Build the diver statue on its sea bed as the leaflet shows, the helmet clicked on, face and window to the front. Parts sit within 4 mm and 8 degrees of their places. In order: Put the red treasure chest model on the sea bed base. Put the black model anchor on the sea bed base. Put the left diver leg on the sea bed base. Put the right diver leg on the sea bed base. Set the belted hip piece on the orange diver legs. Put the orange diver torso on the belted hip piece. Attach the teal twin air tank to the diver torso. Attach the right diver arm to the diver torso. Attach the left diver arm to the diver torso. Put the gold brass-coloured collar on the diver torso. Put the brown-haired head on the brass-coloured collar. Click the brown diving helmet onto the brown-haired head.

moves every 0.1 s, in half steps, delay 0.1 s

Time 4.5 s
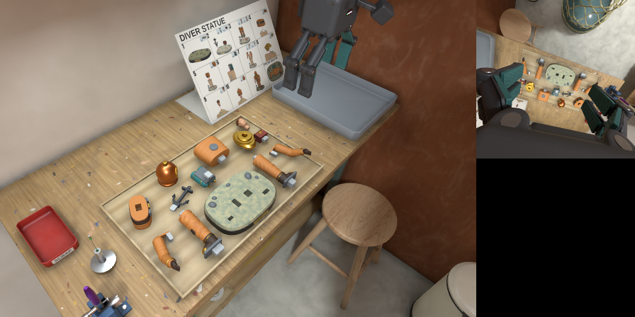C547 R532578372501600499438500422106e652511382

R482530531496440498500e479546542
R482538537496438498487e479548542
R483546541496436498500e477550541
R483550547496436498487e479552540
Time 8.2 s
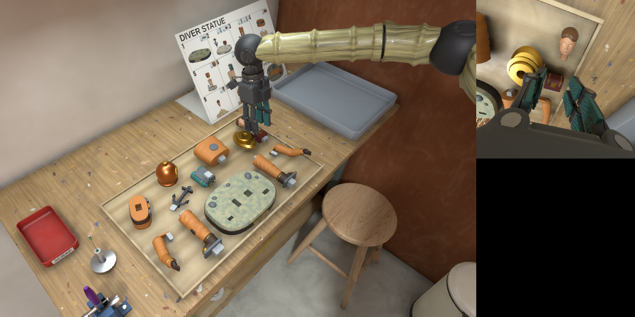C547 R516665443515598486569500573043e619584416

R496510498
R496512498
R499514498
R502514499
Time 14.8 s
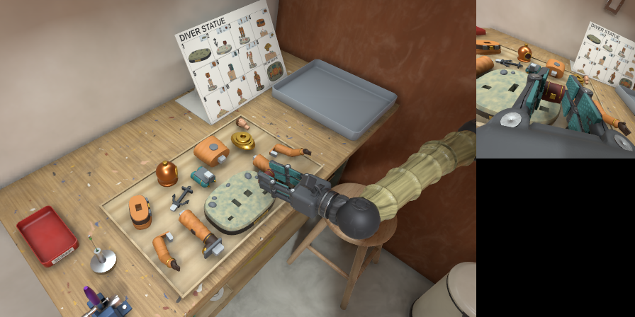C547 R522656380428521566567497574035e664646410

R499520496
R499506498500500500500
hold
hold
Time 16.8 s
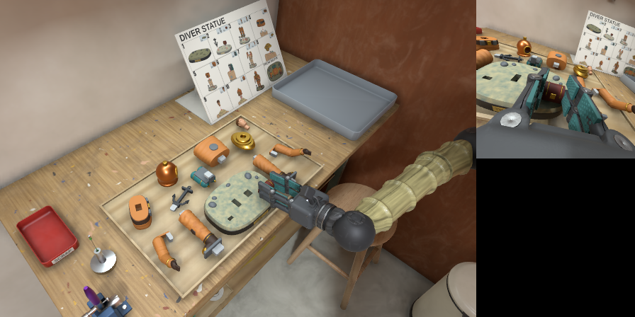C547 R522663380429520567569501573035e663651408

R500500500
hold
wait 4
R500500500500500500513
hold
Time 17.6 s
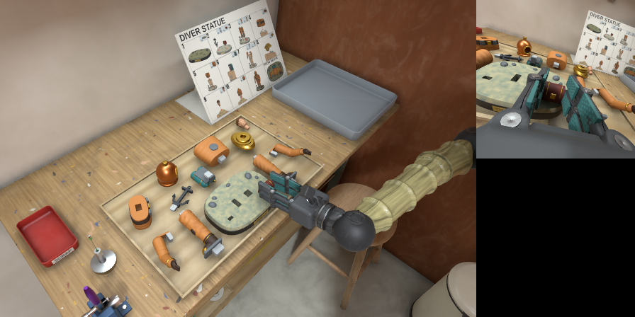C547 R522663380429520567569501573035e663651408

hold
hold
hold
hold
R505496493
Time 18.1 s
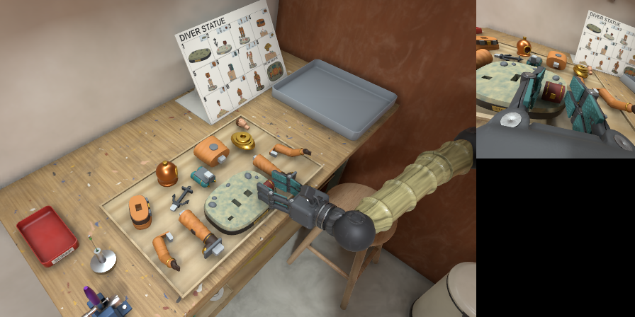C547 R522664380429520567569501573048e664651408

R511488485500498497500
R511474482501494489500
R504460483500490479494
R484450490501480465500
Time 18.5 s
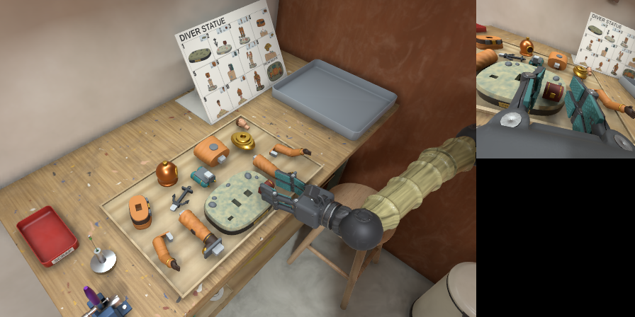C547 R524661377428523566567499574048e664649408

R462444499502472453492
R446448505501464449500
R436458508499460450494e459412525
R427468513501458452500e449420521
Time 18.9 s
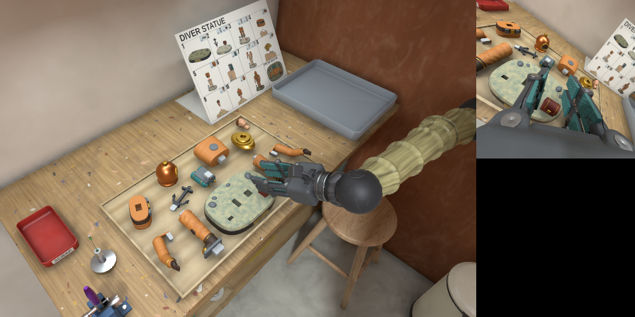C547 R517650377427545552548479585036e658632415

R420480514500454455494e438430514
R412490515497452457500e437438513
R412498515497450460496e426448506
R414506517497448463500e419458501
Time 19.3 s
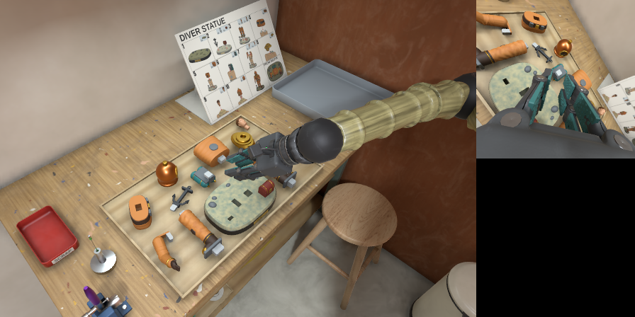C547 R498646380434571526503468595021e645617418

R414514517495446467500e415470497
R417522514493444471500e414484493
R421526513492444473500e407492488
R431532509490442477500e409506484
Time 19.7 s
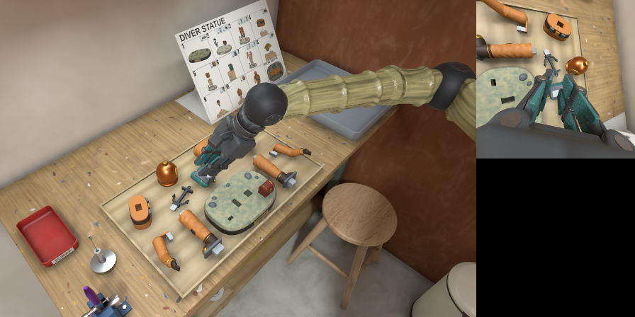C547 R480649383449586499458476588020e627610418

R440534504489440478500e407518478
R453536501487442482500
R462538496485444486500
R477540491486452491500
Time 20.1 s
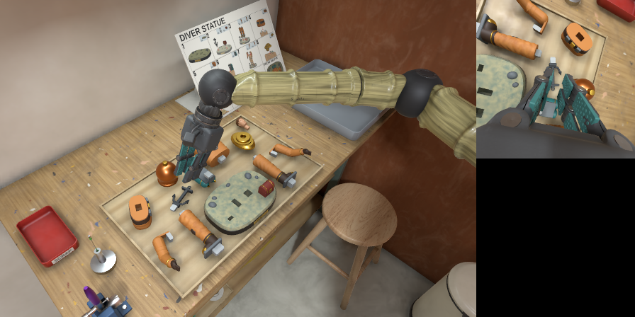C547 R469656384467591475425491566020e607613413

R485540486489464494500
R491532487495480497500
R494522490499492498500
R498512494
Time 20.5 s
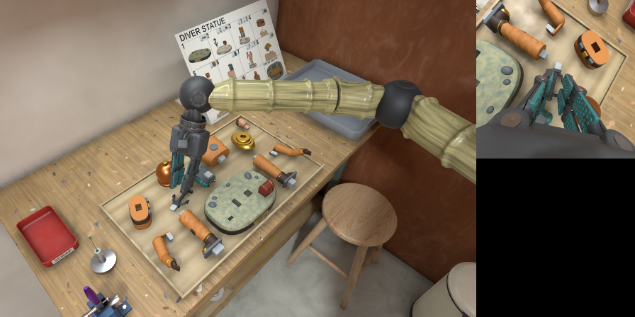C547 R465664382481589460410500543020e596618409

hold
hold
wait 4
R500506497
R499512496
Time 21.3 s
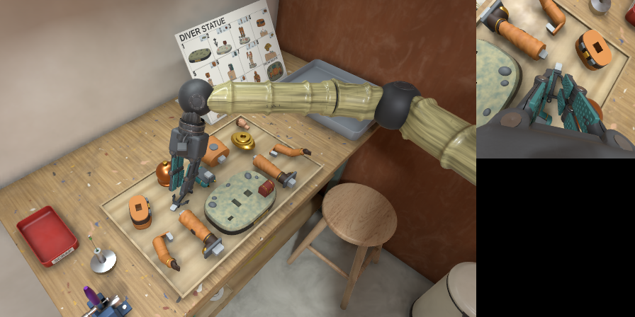C547 R464666381481590460410500543020e595619409

R498522491503500500500
R495526488
R495520488
R496512493
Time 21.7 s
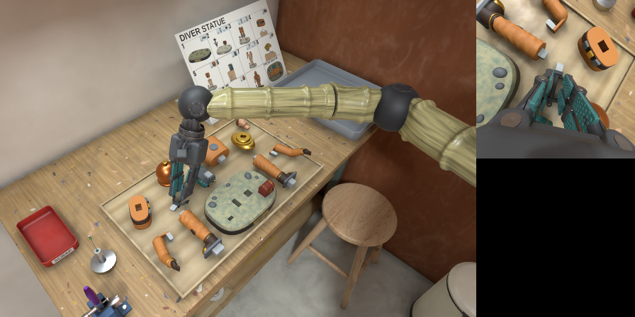C547 R464670380481590461410500543020e595620408

hold
hold
R500500500500502500480
hold
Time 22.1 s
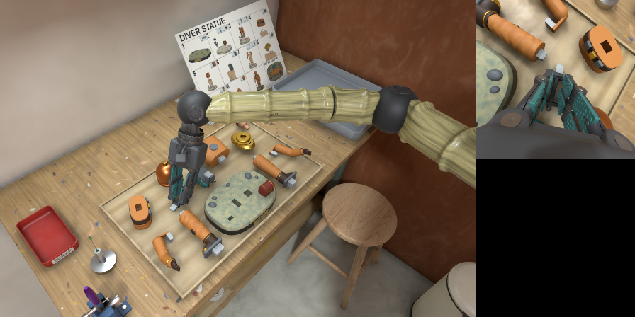C547 R464672379481590461410500543020e595621408

hold
hold
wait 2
R499492498500502500500
R499484498500510500500
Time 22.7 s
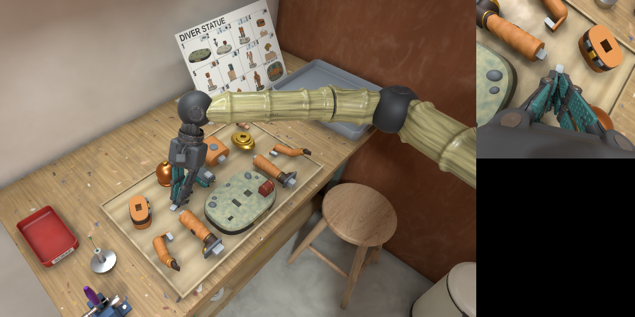C547 R464672379481590461410500544007e595621408

R493476495500528500500e511494506
R488478489500548497500e515488508
R484492488499558498500e515488508
R484506488499556498500e512496505
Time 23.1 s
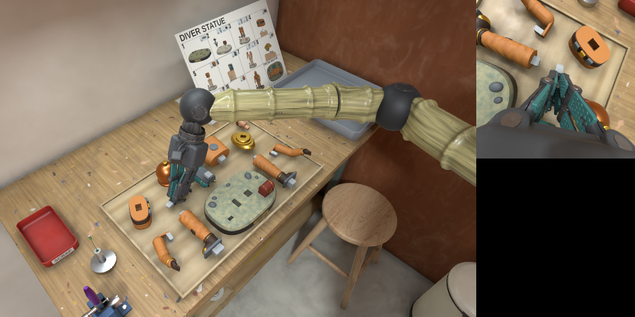C547 R462668378474590465421501561007e597619409

R489516491497540500500
R495514494498522501500
R499508498
R502502499500502500500
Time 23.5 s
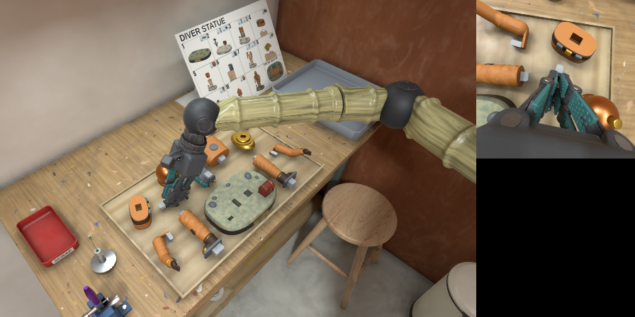C547 R460670376465590473443502582007e599619410

hold
hold
R499500498
R499504498
R499506498
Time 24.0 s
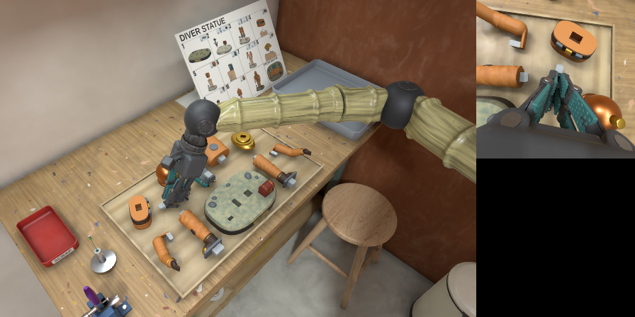C547 R460670376465590474443502582007e599619410

R499508498
R500506500502502499500
R500504500
R500500500500500500500
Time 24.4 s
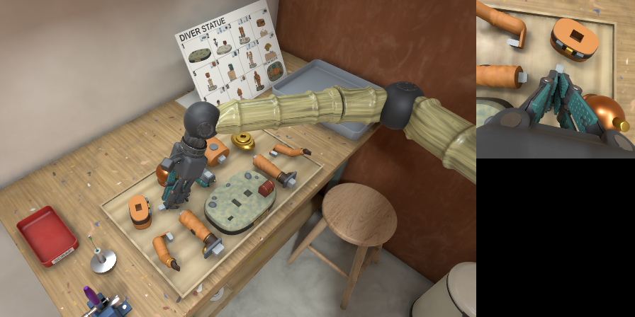C547 R460672376465590474444502583007e598619410

hold
hold
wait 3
R500500500500500500513
hold
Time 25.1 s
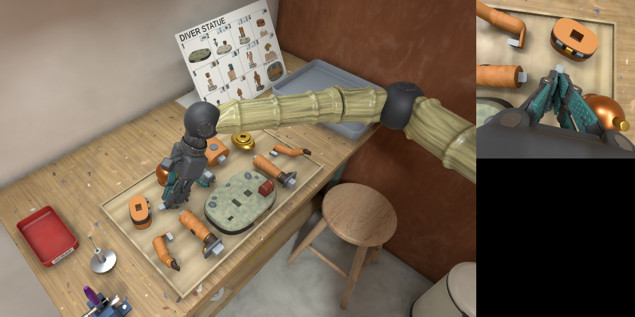C547 R460672376465590474444502583007e599619410

hold
hold
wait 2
R503490500
R505480503499504498500
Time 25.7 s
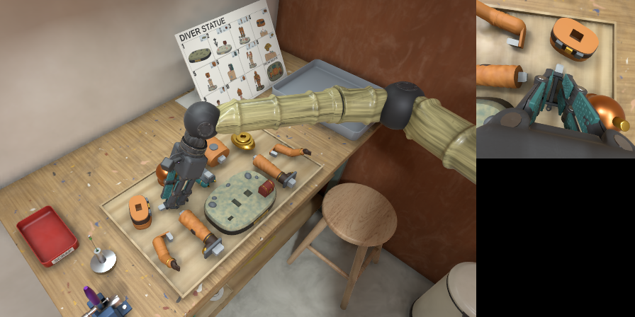C547 R460672376465590474444502583020e599620410

R508470506496516493500
R510466505492528488503
R507468505488542484500
R507472505487554479507
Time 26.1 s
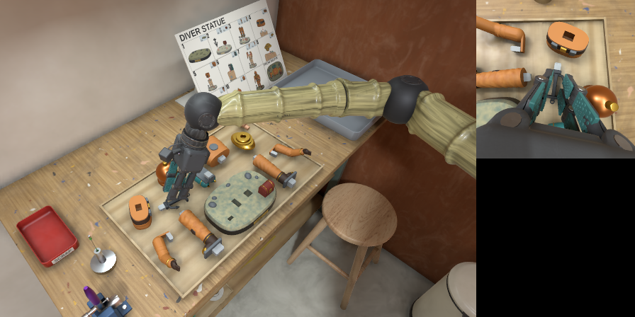C547 R462665377467591476457509590022e599616411

R505478503486560478500
R505478503486560478504e490480498
R505482503487560479500e493484498
R505484503489560481503
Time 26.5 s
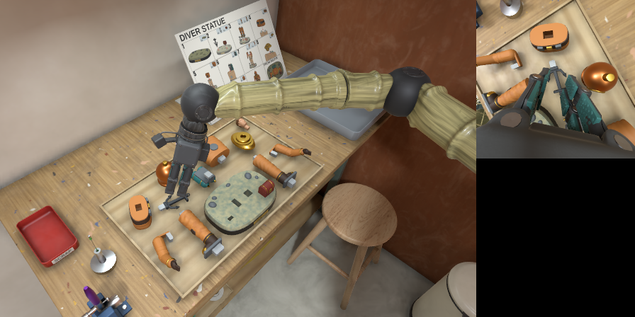C547 R463661378471593479496521598031e598610411

R507488502490560479500
R508490503490560479504
R507490505490562482500
R507494505493562482504e492488497
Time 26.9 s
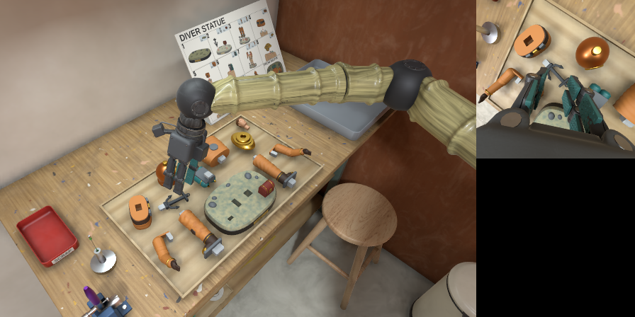C547 R464658379477596483543526587039e596605410

R505498503493562482500
R505498503494562484500
R507502502494562484500
R505500503495562486500
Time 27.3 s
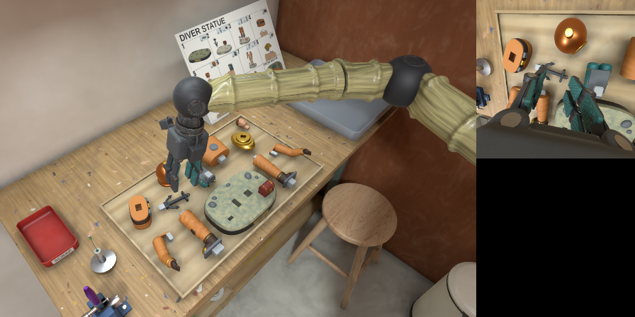C547 R466658380483598487583521551043e594602409

R505504503495564486500
R507508505495564486503
R507508505498564486500e488496495
R505508503499564487500
